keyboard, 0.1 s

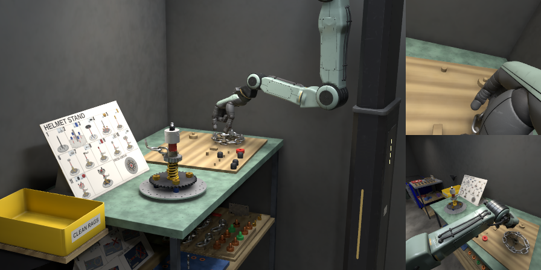R 75 662 2457, -23 96 -17, -67 -3 74, 28, tips 19 24 149, 20 89 150, 8 52 90, -13 49 80. Camera 763, 0 27 96, 100 0 0

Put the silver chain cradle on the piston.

> d10 f6 w21 e2 x1
